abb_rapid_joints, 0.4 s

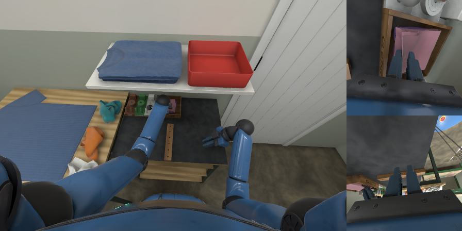R joints 12 2 110 41 -115 -85, 430 -157 89, 0 60 -80, -100 0 0, 15. L joints -15 27 73 -9 -72 -72, 684 85 54, 48 2 -88, 88 3 48, 15. Torso joints 619. Head 3 54. Camera 103 4 794, 58 3 -81, 5 -100 0
T_ROB_R: MoveAbsJ [12.3,2.0,110.3,40.6,-114.9,-85.4], vmax, fine, tool0;
T_ROB_R: g_MoveTo 15.4;
T_ROB_L: MoveAbsJ [-15.2,26.5,72.8,-8.9,-72.0,-72.0], vmax, fine, tool0;
T_ROB_L: g_MoveTo 15.0;
Set_torso [618.6];
Set_head [2.9,54.4];

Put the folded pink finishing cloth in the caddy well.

T_ROB_L: MoveAbsJ [-15.4,25.1,78.4,-8.8,-76.1,-72.4], vmax, fine, tool0;
Set_head [3.1,54.4];
